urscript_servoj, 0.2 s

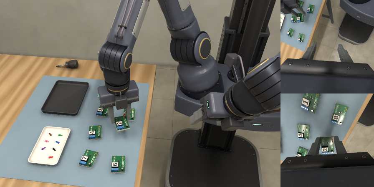R joints 28 6 0 118 -24 50 -42, 322 -387 64, 0 0 -100, -48 88 0, 39. L joints -36 47 1 65 13 84 55, 413 -137 202, -36 -35 -86, -36 91 -22, 60. Torso joints 431. Camera 887 -199 692, -73 -16 -67, -21 98 0
servoj([0.4879, 0.1000, 0.0078, 2.0547, -0.4142, 0.8644, -0.7295]) # right
rq_move(165) # right
servoj([-0.6228, 0.8176, 0.0192, 1.1410, 0.2352, 1.4662, 0.9635]) # left
rq_move(115) # left
set_torso([0.431])

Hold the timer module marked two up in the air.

servoj([0.4904, 0.0818, 0.0170, 2.0411, -0.4046, 0.8971, -0.8352]) # right
rq_move(199) # right
servoj([-0.5759, 0.8493, 0.0558, 1.1778, 0.3582, 1.4015, 1.0008]) # left
rq_move(117) # left
